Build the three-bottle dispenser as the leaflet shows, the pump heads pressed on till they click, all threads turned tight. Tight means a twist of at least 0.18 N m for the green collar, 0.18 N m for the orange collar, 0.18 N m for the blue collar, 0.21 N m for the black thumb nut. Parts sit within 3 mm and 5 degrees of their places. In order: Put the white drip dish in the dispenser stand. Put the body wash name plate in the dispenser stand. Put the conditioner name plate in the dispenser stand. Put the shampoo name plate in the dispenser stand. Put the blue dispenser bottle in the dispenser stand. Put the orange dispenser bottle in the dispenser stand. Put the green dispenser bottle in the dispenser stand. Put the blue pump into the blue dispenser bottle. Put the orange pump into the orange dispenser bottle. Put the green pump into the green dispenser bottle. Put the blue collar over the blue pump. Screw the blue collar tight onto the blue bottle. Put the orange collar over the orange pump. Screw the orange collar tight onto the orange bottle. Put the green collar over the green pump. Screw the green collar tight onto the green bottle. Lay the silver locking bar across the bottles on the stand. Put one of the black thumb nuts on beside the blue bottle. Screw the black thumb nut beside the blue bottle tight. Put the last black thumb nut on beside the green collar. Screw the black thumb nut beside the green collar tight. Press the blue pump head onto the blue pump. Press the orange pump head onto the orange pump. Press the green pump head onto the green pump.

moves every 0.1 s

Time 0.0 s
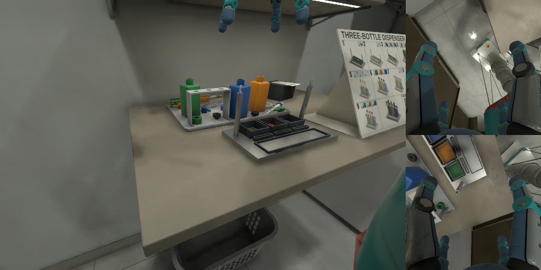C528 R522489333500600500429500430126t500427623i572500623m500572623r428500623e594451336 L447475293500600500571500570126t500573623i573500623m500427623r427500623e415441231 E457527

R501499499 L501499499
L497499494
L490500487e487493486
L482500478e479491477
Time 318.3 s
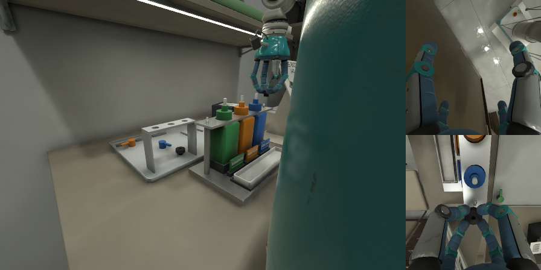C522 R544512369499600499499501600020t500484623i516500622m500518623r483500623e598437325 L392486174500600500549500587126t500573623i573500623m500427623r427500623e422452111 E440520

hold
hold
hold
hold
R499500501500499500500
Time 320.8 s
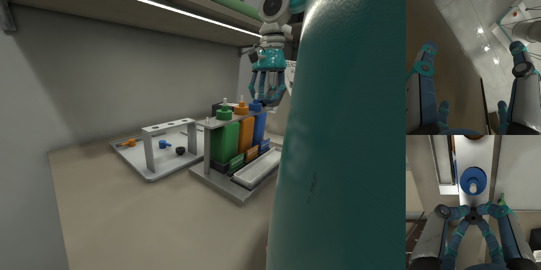C522 R543518370499600499499501600020t500484623i516500623m500518623r483500623e596438328 L392486174500600500549500587126t500573623i573500623m500427623r427500623e422452111 E440520

Ri480502489r523502486
R500499500500501500500i481502489m500476486r523502486
R500499500500502500500i481502490r523502487
R500499500500504500500t500517490i481502490r523502487
R500499500500511500500i481502490m501477487r523502487
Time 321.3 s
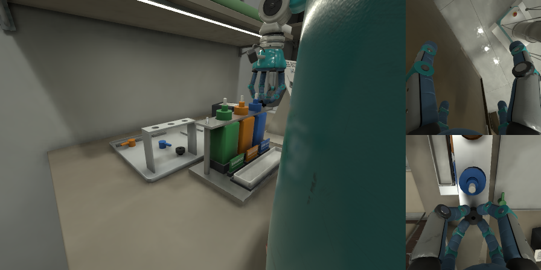C522 R543518370499600499502501600020t500484623i516500623m500518623r483500623e596438328 L392486174500600500549500587126t500573623i573500623m500427623r427500623e422452111 E440520

R500499501500530500500i481502490r523502487
R500499501499547500500i481502490r523502487
R501499501499554500500i481502490r522502487
R501499501499555500500i481502490r522502487
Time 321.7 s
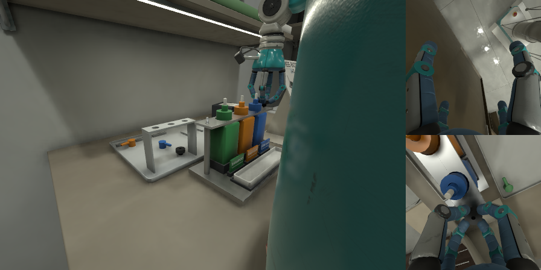C522 R543518370499600498558502582020t500484623i516500623m500518623r483500623e595436328 L392486174500600500549500587126t500573623i573500623m500427623r427500623e422452111 E440520

R501499500499556500500i482502490r522502487e497495498
R501499500500556500500i482502490r522502487
R501499500500556500500i482503490r522502487
R501499500499555501500i482503491m501477487r522502488
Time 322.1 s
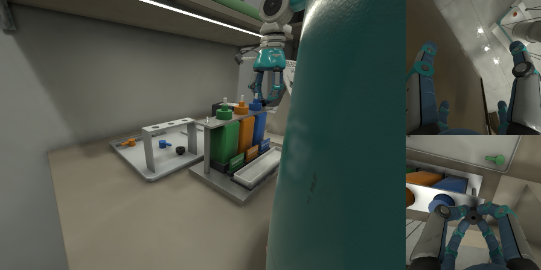C522 R543518370498600498599502512020t500484623i517500623m500518623r483500623e593433327 L392486174500600500549500587126t500573623i573500623m500427623r427500623e422452111 E440520

R501499500499556501500i482503491m501477487r522503488
R501499500499556500500i482503491m501477487r522503488e495493498
R501499499499556500500i482503490r522503487
R500499499499549501500i482503490m501477487r522503487
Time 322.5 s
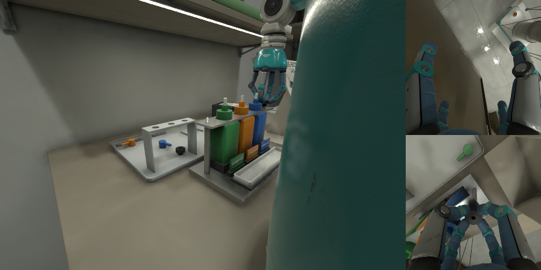C522 R543518370497600499576502435020t500484623i516500623m500518623r483500623e590429325 L392486174500600500549500587126t500573623i573500623m500427623r427500623e422452111 E440520

R500499499500528501500i482503490r522503487
R500498499500509500500i482503491m501477487r522503488
Ri482503491m501477487r522503488
Rt500518489i482503491m501477487r522503487
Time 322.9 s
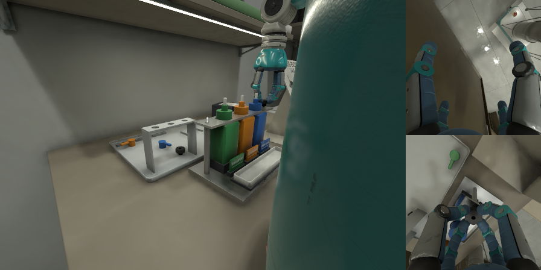C522 R543518370496600499557501418020t500484623i517500623m500518623r483500623e589428325 L392486174500600500549500587126t500573623i573500623m500427623r427500623e422452111 E440520

Rt500512493i488502494m501484492r515502492
R500495499500498500500t500503499i497500499m500496499r504500499
R500492499500496500500t500499500i501500500m500501500r499500500
R500491500500493501500t500498500i502500500m500502500r498500500
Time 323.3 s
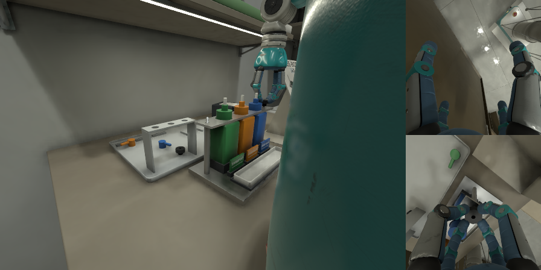C522 R543518369497600499559501420023t500482623i518500623m500519624r481500624e589428324 L392486174500600500549500587126t500573623i573500623m500427623r427500623e422452111 E440520

R500490499501485500500t500497499i503500499m500503499r497500499
R498488497501466499500t500496500i504500500m500504500r496500500
R496487496501449499500t500496500m500504500r496500500
R497491497501442500500
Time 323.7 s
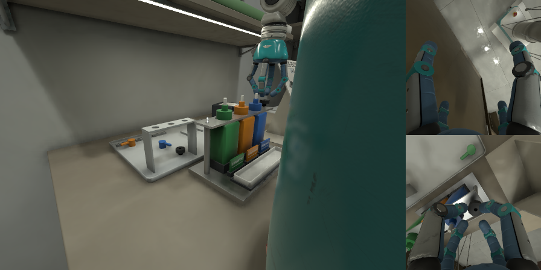C522 R542513369497600499590502456030t500479623i521500623m500522623r478500623e592429323 L392486174500600500549500587126t500573623i573500623m500427623r427500623e422452111 E440520

R500497498501442500500i502500500m500501500
R501499499501442499500t500499500
R501499499501441499500
R501499499501442500500e509511502
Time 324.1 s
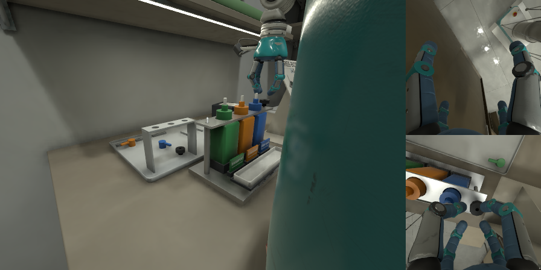C522 R542512368498600499591502540033t500477623i523500623m500523623r477500623e595433324 L392486174500600500549500587126t500573623i573500623m500427623r427500623e422452111 E440520

R501499499501442500500
R501500500501441500500
R502501501501441500500
R502503502501442500500
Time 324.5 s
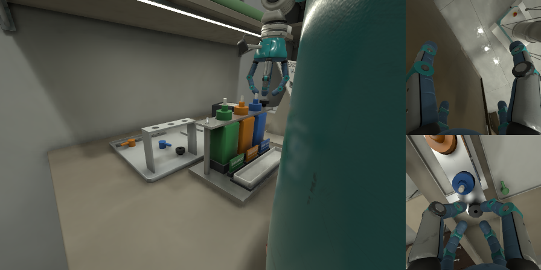C522 R543513368498600499528501596033t500477623i523500623m500523623r477500623e598437325 L392486174500600500549500587126t500573623i573500623m500427623r427500623e422452111 E440520

R503506503501441500500
R503513503501441500500
R502515502501449500500
R501509501501470500500
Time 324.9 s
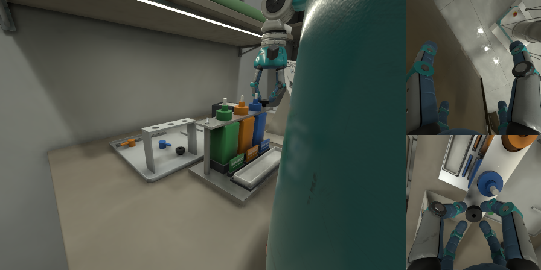C522 R543518370498600500448499585033t500477623i523500623m500523623r477500623e598440327 L392486174500600500549500587126t500573623i573500623m500427623r427500623e422452111 E440520

R501502500500490500500
hold
hold
R500499500500502500500t500504500i495500500m500494500r505500500
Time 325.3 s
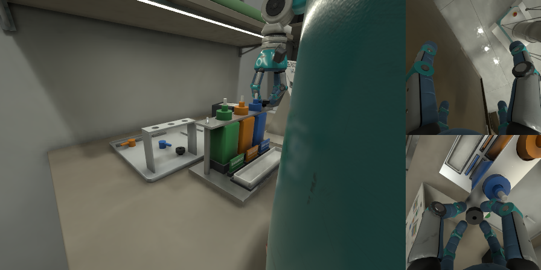C522 R544519370498600499440499580033t500477623i523500623m500523623r477500623e598440327 L392486174500600500549500587126t500573623i573500623m500427623r427500623e422452111 E440520

R500498500500503500500
R500498499500504500500t500504500r505500500e502503500
R501499499500508500500t500504500i495500500m500494499r505500500
R501499499500524500500t500504500i495500500m500499499r505500500
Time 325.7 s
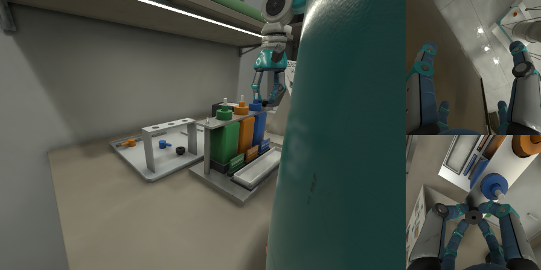C522 R543518370498600500446499584024t500482623i519500623m500519624r482500623e599440327 L392486174500600500549500587126t500573623i573500623m500427623r427500623e422452111 E440520

R501499499499542500500t500504500i499500500r500500499
R500499499499550500500t500503499i493500497m500492497r506500497
R500499500499552500500t500508496i485500492m500482492r515500492
R500499500499553500500t500512493i479500488m500476488r521500489
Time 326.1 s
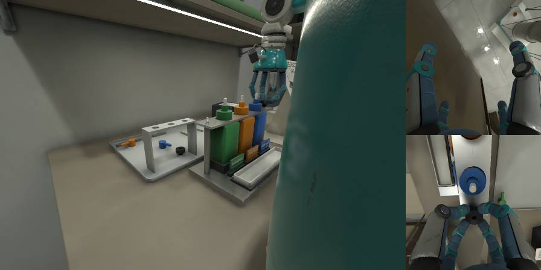C522 R543518369498600499512501599022t500484623i518500623m500519623r483500623e597438327 L392486174500600500549500587126t500573623i573500623m500427623r427500623e422452111 E440520

R500499500499552500500t500509495i483500491m500481491r516500492e498497500
R500498499500552500500t500509495r516500492
R500498499500552500500t500510495m500481491
R500498500499553501500i482500491m500481490r517500491
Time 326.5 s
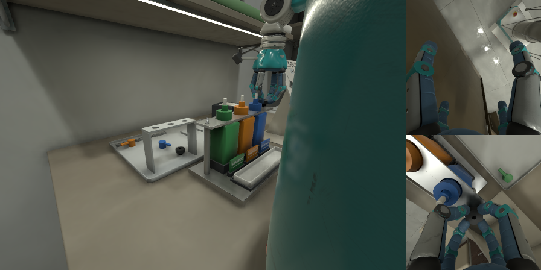C522 R543519369498600500578502562021t500484623i518500623m500518623r484500623e595436326 L392486174500600500549500587126t500573623i573500623m500427623r427500623e422452111 E440520

R500498500499552501500t500511494i481501490m500479489r518501490
R500498500499552500500t500512493i480501489m500478488r519501489
R499498500499553500500r520501489e496496500
R499498500500553500500i479501489r520501489
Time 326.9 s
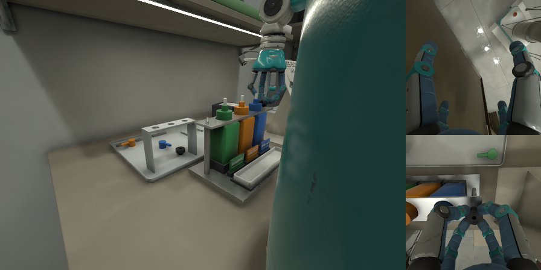C522 R543519369498600499599502489020t500484622i517500623m500518623r484500623e593433326 L392486174500600500549500587126t500573623i573500623m500427623r427500623e422452111 E440520

R500498500500552501500t500512493i479501488m500477487r520501489
R499498500499552501500t500513492i478501487m500476486r522501487
R499498500499549500500i478501487
R499498500500531500500t500513493i478501487r521501488
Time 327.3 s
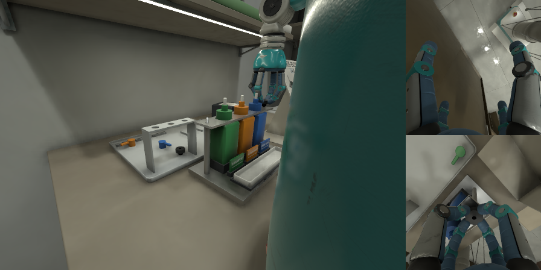C522 R543519370498600499564500423020t500484622i517500623m500518623r484500623e590430326 L392486174500600500549500587126t500573623i573500623m500427623r427500623e422452111 E440520

Ri478501487m500476487r521501488
hold
hold
R499494500t500507497i488501495m500487495r511501495
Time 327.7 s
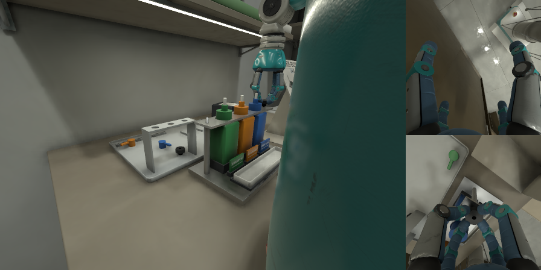C522 R543519370498600499556501417020t500484622i517500623m500518623r484500623e590429326 L392486174500600500549500587126t500573623i573500623m500427623r427500623e421452111 E440520

R499491500500497501500t500500499i499500500m500499500r501500500
R499490500500493501500t500499500i501500500m500501500r499500500
R499489499501487500500t500497500i502500499m500502499r498500499
R498488497501472500500t500495501i503500500m500503499r496500500e508505497
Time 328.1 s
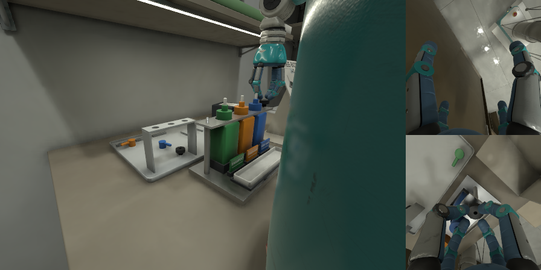C522 R542515370498600500568501427024t500482622i519500623m500520623r483500622e591429325 L392486174500600500549500587126t500573623i573500623m500427623r427500623e422452111 E440520

R498487495500457500500i504500500r494500500
R499491496500449500500t500497501m500503500
R501496497501448500500t500498500i502500500
R501499499501448500500t500498500
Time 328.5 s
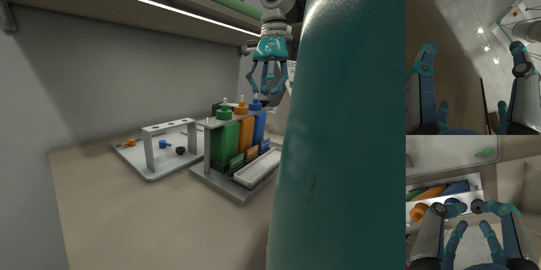C522 R542512368497600499600503493031t500478623i522500623m500523623r478500623e595432324 L392486174500600500549500587126t500573623i573500623m500427623r427500623e422452111 E440520

R501499500501448500500i501500500
R501499500501448499500
R501499499501447499500
R501499499501448500500
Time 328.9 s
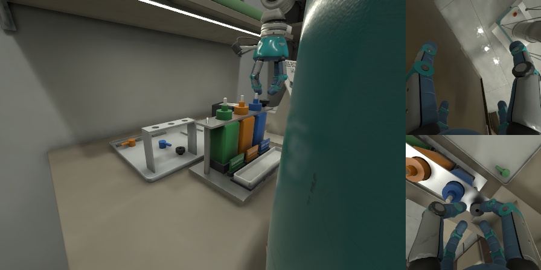C522 R542512368498600499575502566033t500477623i523500623m500523623r477500623e597435325 L392486174500600500549500587126t500573623i573500623m500427623r427500623e422452111 E440520

R502499500501448500500
R502499500501448500500e506509502
R501500500500448500500
R502504502501448500500
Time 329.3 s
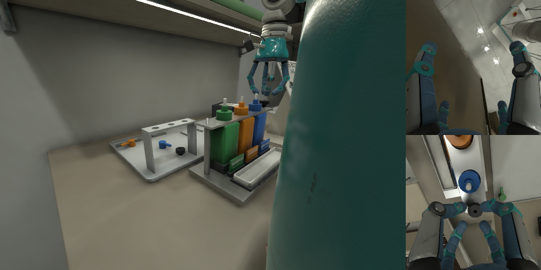C522 R543513368498600499507501600033t500477623i523500623m500523623r477500623e599439325 L392487174500600500549500587126t500573623i573500623m500427623r427500623e422452111 E440520

R504508503501448500500
R503512503501448500500
R502514502501452500500
R501509501501469500500
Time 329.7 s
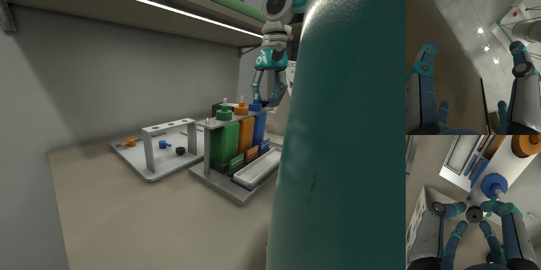C522 R544518369498600499440499580033t500477623i523500623m500523623r477500623e599441327 L392487174500600500549500587126t500573623i573500623m500427623r427500623e422452111 E440520

hold
R500499500500498500500
hold
hold
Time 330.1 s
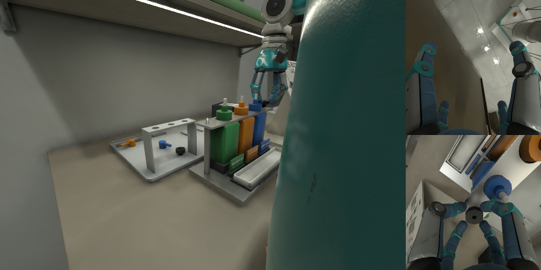C522 R543519370498600500436499577033t500477623i523500623m500523623r477500623e599441327 L392487174500600500549500587126t500573623i573500623m500427623r427500623e422452111 E440520

R501499499500502500500t500503500i496500500m500495500r503500500
R501498499500503500500t500504500i495500500m500494500r504500500
R500498500500504500500
R500499500500508500500t500504500i495500500m500499499r504500500
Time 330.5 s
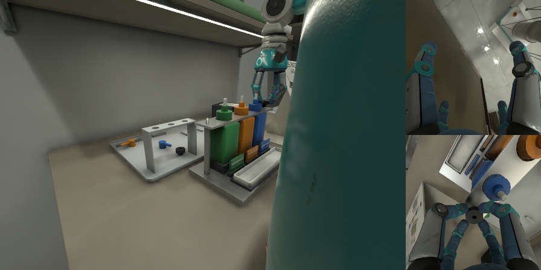C522 R543518370498600500441499580025t500481623i520500623m500520624r480500623e599441327 L392487174500600500549500587126t500573623i573500623m500427623r427500623e422452111 E440520

R500499499499525500500t500504500i500500499r504500500e500501501
R501499499499543500500t500504500i500500499m500500499r504500500
R501499499499552500500t500501500i498500499m500498499r501500500
R500499499499554500500t500505497i488500496m500489496r508500496
